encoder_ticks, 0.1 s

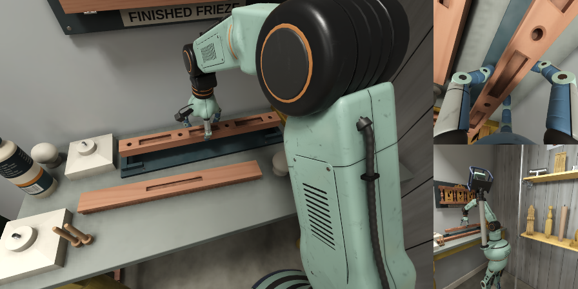R joints -9 25 91 -1 58 11, 527 87 71, 3 1 -100, 100 -2 3, 74, tips 0 -31 149, 44 28 147, -44 28 147. Torso joints 312. Base. Head -17 49. Camera 45 188 560, 63 -19 -75, -29 -96 0
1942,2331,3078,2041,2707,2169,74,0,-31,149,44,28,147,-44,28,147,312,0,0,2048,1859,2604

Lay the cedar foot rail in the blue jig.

1939,2332,3126,2033,2622,2176,60,0,-24,147,44,25,147,-44,25,147,312,0,0,2048,1859,2604
